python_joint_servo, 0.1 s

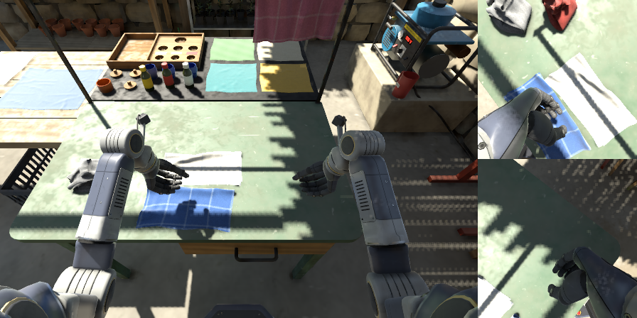R joints 38 28 -40 89 29 -99 97, 499 -187 892, 11 74 -66, 13 -67 -73, 23, tips 15 28 124, 21 66 125, 4 65 125, -13 66 121, -27 68 109. L joints 34 28 -37 88 27 -98 98, 508 177 891, 12 -74 -66, -13 -67 73, 23, tips 15 -28 124, 21 -65 126, 4 -66 125, -12 -66 122, -28 -68 109. Torso joints 640. Base. Head 0 52. Camera 109 1 1495, 61 0 -79, 0 -100 0
right.servo_j([0.660, 0.482, -0.697, 1.562, 0.502, -1.732, 1.690])
right.gripper.move(0.023)
right.move_thumb(0.015, 0.028, 0.124)
right.move_index(0.021, 0.066, 0.125)
right.move_middle(0.004, 0.065, 0.125)
right.move_ring(-0.013, 0.066, 0.121)
right.move_little(-0.027, 0.068, 0.109)
left.servo_j([0.587, 0.486, -0.646, 1.536, 0.478, -1.718, 1.711])
left.gripper.move(0.023)
left.move_thumb(0.015, -0.028, 0.124)
left.move_index(0.021, -0.065, 0.126)
left.move_middle(0.004, -0.066, 0.125)
left.move_ring(-0.012, -0.066, 0.122)
left.move_little(-0.028, -0.068, 0.109)
torso.move(0.640)
base.move(0.000, 0.000, 0.000)
head.move(0.000, 0.907)

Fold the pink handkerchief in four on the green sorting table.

right.servo_j([0.661, 0.481, -0.697, 1.564, 0.502, -1.733, 1.691])
right.move_index(0.021, 0.067, 0.125)
right.move_middle(0.004, 0.066, 0.126)
right.move_ring(-0.012, 0.065, 0.121)
left.servo_j([0.589, 0.485, -0.646, 1.537, 0.477, -1.719, 1.710])
left.gripper.move(0.022)
left.move_index(0.021, -0.066, 0.125)
left.move_little(-0.027, -0.067, 0.109)
base.move(0.026, -0.053, -0.001)
